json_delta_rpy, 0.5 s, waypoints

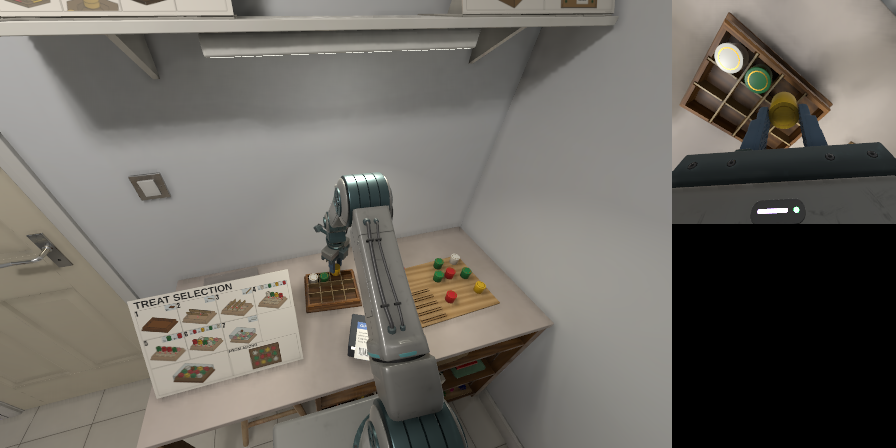R 639 -28 98, 1 0 -100, 63 -77 0, 34. Base. Head -14 40. Camera 6 129 855, 74 -19 -64, -24 -97 0

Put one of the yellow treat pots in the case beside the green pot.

{"arm": {"position": {"x": 0.4, "y": 0.1, "z": -41.8}, "rotation": {"roll": 0.1, "pitch": 0.5, "yaw": 0.0}, "grip": 0.00}}
